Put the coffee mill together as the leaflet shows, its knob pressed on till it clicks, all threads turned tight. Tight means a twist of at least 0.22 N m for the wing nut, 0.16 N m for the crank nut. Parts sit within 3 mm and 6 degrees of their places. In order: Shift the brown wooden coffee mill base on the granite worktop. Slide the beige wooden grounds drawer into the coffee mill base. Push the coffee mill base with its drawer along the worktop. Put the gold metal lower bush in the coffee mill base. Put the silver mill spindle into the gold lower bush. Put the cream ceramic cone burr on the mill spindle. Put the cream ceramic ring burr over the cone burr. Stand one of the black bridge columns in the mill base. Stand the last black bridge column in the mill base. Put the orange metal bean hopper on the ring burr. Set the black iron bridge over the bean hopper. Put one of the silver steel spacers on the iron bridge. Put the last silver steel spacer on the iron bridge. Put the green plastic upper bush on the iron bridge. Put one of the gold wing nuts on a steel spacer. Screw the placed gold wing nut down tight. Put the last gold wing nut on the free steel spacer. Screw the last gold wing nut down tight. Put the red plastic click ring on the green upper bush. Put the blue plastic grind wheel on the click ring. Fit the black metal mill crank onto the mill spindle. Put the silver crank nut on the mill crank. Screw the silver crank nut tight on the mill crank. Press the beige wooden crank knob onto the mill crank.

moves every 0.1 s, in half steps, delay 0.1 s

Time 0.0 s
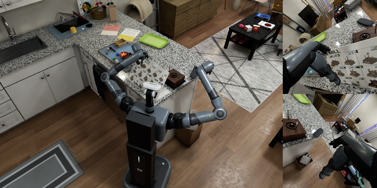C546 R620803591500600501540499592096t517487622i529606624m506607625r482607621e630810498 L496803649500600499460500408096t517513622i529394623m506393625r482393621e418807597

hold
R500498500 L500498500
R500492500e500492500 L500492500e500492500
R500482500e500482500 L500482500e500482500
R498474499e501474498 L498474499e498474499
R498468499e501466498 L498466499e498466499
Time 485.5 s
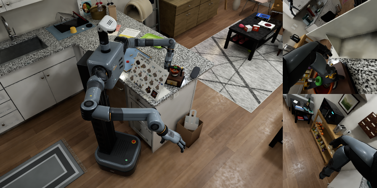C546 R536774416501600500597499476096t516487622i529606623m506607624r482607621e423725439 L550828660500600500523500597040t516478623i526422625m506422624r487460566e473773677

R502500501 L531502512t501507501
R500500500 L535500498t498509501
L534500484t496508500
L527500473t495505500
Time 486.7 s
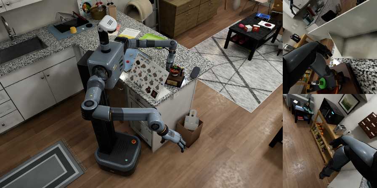C546 R536774416501600500597499476096t516487622i529606623m506607624r482607621e423725439 L552829655500600500523500597047t512486623i526422625m506422624r487460566e475775676

R500500503 L491500534t505498500
L502502535t504501501
L517502529t503504501
L526502521t502506501
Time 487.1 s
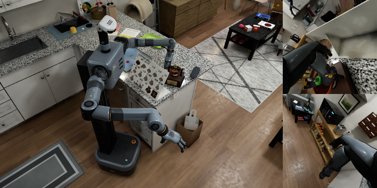C546 R536774416501600500597499476096t516487622i529606623m506607624r482607621e423725439 L550829661500600500523500597040t517478623i526422625m506422624r487460566e473774677

R500500500 L532502508t500507501
L535500495t498508500
L534500481t496506500
L524500470t495504500
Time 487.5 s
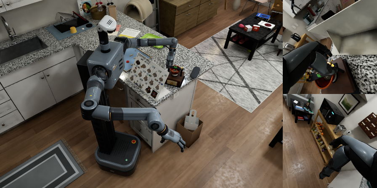C546 R536774417501600500597499476096t516487622i529606623m506607624r482607621e423725439 L555829663499600500522500597046t521484624i526422625m506422624r487460566e479773675

R500502497 L512498463t495501500
R498500496 L499498463t495497499
L496498473t496494499
Lt497489499
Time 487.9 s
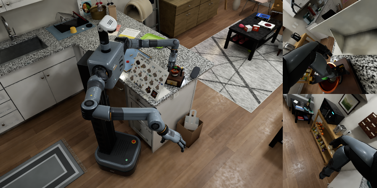C546 R536774417501600500597499476096t516487622i529606623m506607624r482607621e423725439 L558829658499600501522500597056t518495624i526422625m506422624r487460566e481774674

Lt498485500
Lt498483500
R501504496 Lt499482499
Lt500481499
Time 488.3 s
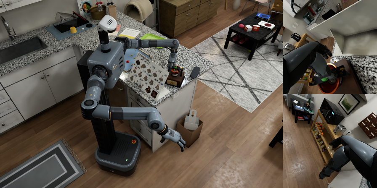C546 R536774417501600500597499476096t516487622i529606623m506607624r482607621e423725439 L558829657500600500522500597056t515494623i526422625m506422624r487460566e480774674

R500502497 L499498489t501480499
Lt501480499
Lt501479498
Lt502479498
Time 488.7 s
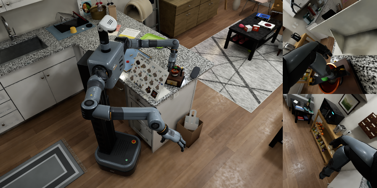C546 R536774417501600500597499476096t516487622i529606623m506607624r482607621e423725439 L558829658500600500522500597052t515490624i526422625m506422624r487460566e481774674

Lt502479497
L499494486500498500500t503479497
L497482485500486500500t503478497
L494472498497474500500t502491499i500504500m500503500
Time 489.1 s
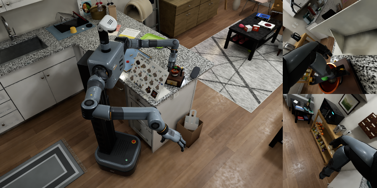C546 R536774418501600500597499476096t516487622i529606623m506607624r482607621e423725439 L558829658500600501522499598049t515488624i526422625m506422624r487460566e480774674

L487476538498468499500t503498500i500505500m500505500
L481486565500458500500t503503500i500505500
R497498500 L487496548500434500500i500505500m500505500e437500521
L496502520500414500500t500498500i500501500m500500501
